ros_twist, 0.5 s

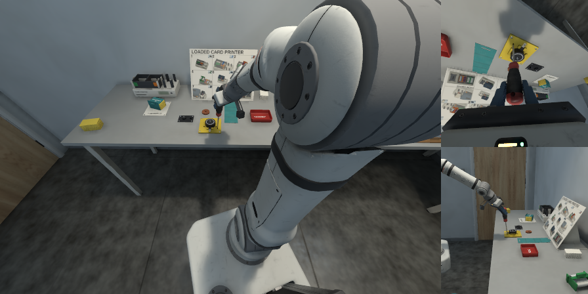R 545 -41 184, 64 15 -76, -24 97 -2, 33. Base. Camera -2 127 567, 62 -19 -76, -30 -95 0

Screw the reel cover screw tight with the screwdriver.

twist: {linear: {x: 0.000, y: 0.002, z: -0.022}, angular: {x: -0.04, y: 0.20, z: 0.02}}
gripper: {position: 0.000}
cmd_vel: {linear: {x: 0.000, y: 0.000}, angular: {z: 0.000}}
